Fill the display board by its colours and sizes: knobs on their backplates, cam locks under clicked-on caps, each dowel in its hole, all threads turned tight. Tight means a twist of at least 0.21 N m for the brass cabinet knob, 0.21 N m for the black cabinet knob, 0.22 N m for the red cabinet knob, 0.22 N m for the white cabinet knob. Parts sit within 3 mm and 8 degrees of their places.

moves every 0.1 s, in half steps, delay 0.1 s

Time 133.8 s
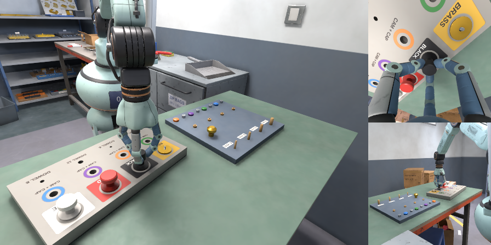C529 R477581353500600500584500446020t500482645i515509645m484510645e453462416

R500500500500608498500
R500502500500610498500
R500502500500612500500
R500500500500610500500
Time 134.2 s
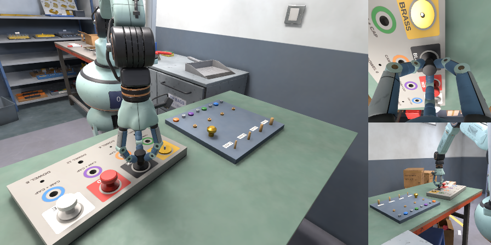C529 R477581353500600500516500401020t500482645i515509645m484510645e453462416

R500500500500610498500
R500502500500610498500
R500502500500610500500
R500500500500612500500
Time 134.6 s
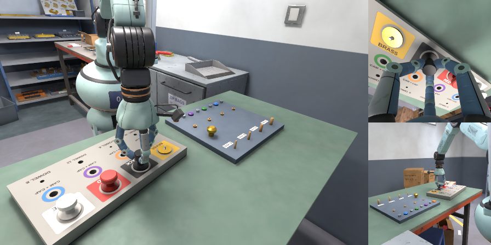C529 R476582353500600500438500422020t500482645i515509645m484510645e453462416

R500500500500610498500
R500500500500610498500
R500500500500610498500t500533478m540474460
R500502500498612498500
